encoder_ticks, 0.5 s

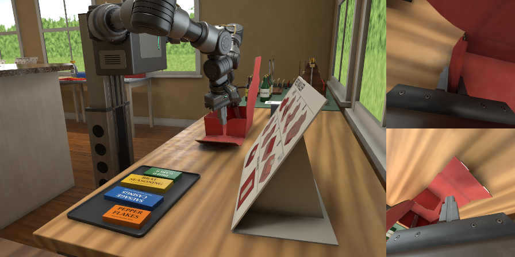R joints 92 41 -110 109 -54 3 11, 489 -207 898, 1 33 -95, -57 -77 -27, 0. L joints 88 18 -120 108 -59 -29 -4, 503 146 825, 31 -1 -95, -3 -100 0, 12. Torso joints 756. Base. Camera 686 -1198 1146, -29 92 -26, 96 29 -3
3096,2520,797,3284,1430,2081,2174,0,3051,2257,681,3281,1372,1719,1997,12,756,0,0,2048

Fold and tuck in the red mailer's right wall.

3087,2587,727,3203,1463,2115,1650,0,3036,2257,672,3270,1389,1687,1984,12,755,0,0,2048
